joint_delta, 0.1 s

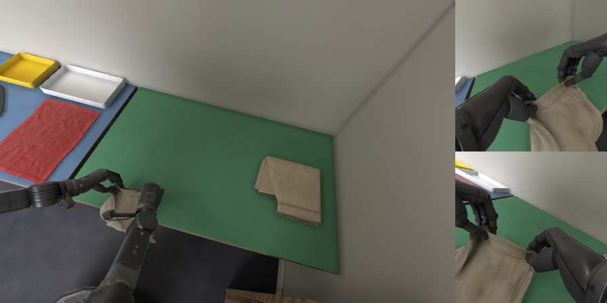R joints 79 14 -131 47 58 5 73, 669 -73 74, 16 34 -93, 92 30 26, 0, tips 16 43 122, 21 57 125, 3 54 125, -12 51 122, -27 53 109. L joints 52 20 -73 62 20 -20 73, 642 40 72, 25 -46 -85, -96 2 -29, 1, tips 15 -38 124, 20 -55 126, 4 -54 125, -12 -48 122, -28 -49 109. Torso joints 377. Base. Camera 499 -410 885, 52 15 -84, 44 -89 11

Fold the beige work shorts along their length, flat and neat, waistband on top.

R499500502501499497499500t502517492i499489496m501495498r500500500l500500500 L499500502501497500500499t503478491i500515494m500505498r500500500l500500500 B500500500
